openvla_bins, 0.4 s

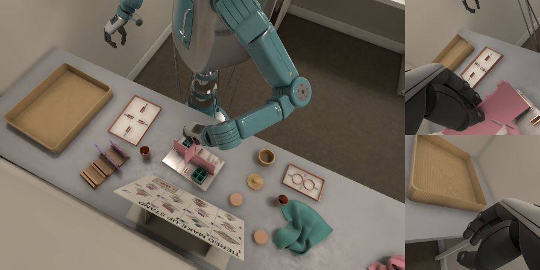R -387 -421 1137, -6 44 89, -94 27 -20, 20, tips 15 30 124, 24 64 125, 7 64 125. L -25 21 868, -6 45 89, 83 52 -20, 0, tips 15 -40 124, 23 -54 125, 6 -54 125. Base. Camera 1009, 6 -44 -90

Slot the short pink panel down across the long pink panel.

128 128 128 128 128 128 53 128 128 128 128 128 128 128 128 128 127 131 133 134 125 128 0 128 128 128 128 128 128 128 128 128 128 128 128
